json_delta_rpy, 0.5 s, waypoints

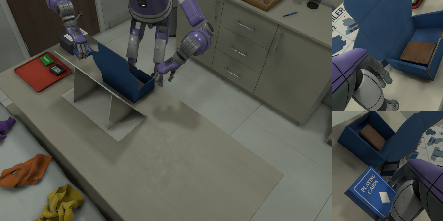R 458 -219 116, 18 -12 -98, 56 83 0, 61, tips 15 9 124, 21 85 125, 4 84 125, -12 83 122. L 560 262 137, 1 0 -100, -44 90 0, 32, tips 15 -23 124, 21 -70 125, 4 -71 125, -13 -71 122. Base. Camera 1538 476 1121, -62 -13 -77, -23 97 3

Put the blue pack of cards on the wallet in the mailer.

{"right": {"position": {"x": -28.9, "y": 112.8, "z": -0.7}, "rotation": {"roll": 0.3, "pitch": 0.3, "yaw": 0.3}, "grip": 0.48, "thumb": {"thumb_x": 0.0, "thumb_y": 21.1, "thumb_z": -2.7}, "index": {"index_x": -0.1, "index_y": -12.3, "index_z": -0.8}, "middle": {"middle_x": 0.1, "middle_y": -6.5, "middle_z": -0.9}, "ring": {"ring_x": 0.2, "ring_y": -2.6, "ring_z": -0.2}}, "left": {"position": {"x": 0.1, "y": -0.2, "z": -0.2}, "grip": 0.34, "thumb": {"thumb_x": 0.1, "thumb_y": -0.1, "thumb_z": 0.0}, "index": {"index_x": 0.0, "index_y": -0.1, "index_z": 0.0}, "middle": {"middle_x": 0.0, "middle_y": -0.1, "middle_z": 0.0}, "ring": {"ring_x": 0.0, "ring_y": -0.1, "ring_z": 0.0}}}
